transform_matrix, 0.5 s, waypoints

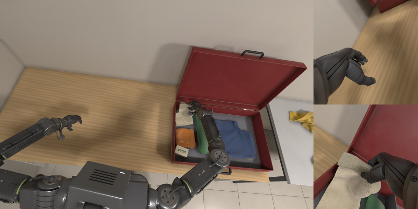R 641 -410 940, 12 19 -97, 99 0 12, 3, tips 14 36 102, 17 53 107, 3 49 106, -11 43 103, -23 43 92. L 419 313 958, 0 0 -100, -82 57 0, 50, tips 12 -8 105, 18 -70 105, 3 -70 105, -11 -71 102, -23 -73 92. Base. Camera 112 -88 1965, 45 -7 -89, 7 -99 12
right matrix: -0.022 0.992 0.122 0.641 0.981 -0.002 0.195 -0.410 0.193 0.124 -0.973 0.940; gripper: 0.003; thumb: 0.014 0.036 0.102; index: 0.017 0.053 0.107; middle: 0.003 0.049 0.106; ring: -0.011 0.043 0.103; little: -0.023 0.043 0.092
left matrix: -0.571 -0.821 0.000 0.419 -0.821 0.571 -0.001 0.313 0.001 0.000 -1.000 0.958; gripper: 0.050; thumb: 0.012 -0.008 0.105; index: 0.018 -0.070 0.105; middle: 0.003 -0.070 0.105; ring: -0.011 -0.071 0.102; little: -0.023 -0.073 0.092
base: 0.000 0.000 0.000

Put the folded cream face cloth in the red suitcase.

right matrix: -0.078 0.986 0.148 0.661 0.979 0.047 0.199 -0.413 0.189 0.161 -0.969 0.906; gripper: 0.000; thumb: 0.017 0.061 0.088; index: 0.016 0.029 0.097; middle: 0.004 0.038 0.101; ring: -0.010 0.041 0.102; little: -0.023 0.044 0.092
left matrix: -0.571 -0.821 -0.001 0.419 -0.821 0.571 -0.001 0.313 0.002 0.000 -1.000 0.958; little: -0.023 -0.072 0.092
